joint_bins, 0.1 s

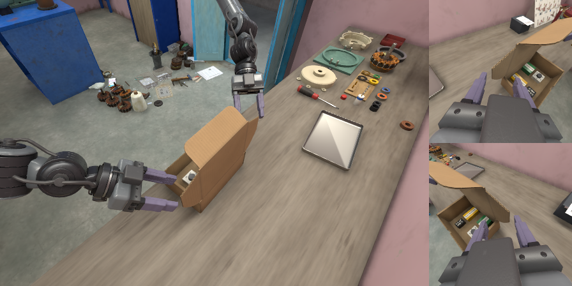R joints 23 40 -35 89 -35 -9 37, 598 -167 956, 59 60 -54, 74 -67 6, 59. L joints 37 49 -61 90 -20 -3 50, 597 172 956, 59 -60 -54, -74 -67 -6, 60. Torso joints 535. Base. Camera 814 -288 1409, -39 51 -77, 78 62 2

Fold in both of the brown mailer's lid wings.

133 122 125 119 126 128 127 160 131 121 127 119 125 129 128 162 128 128 128 128
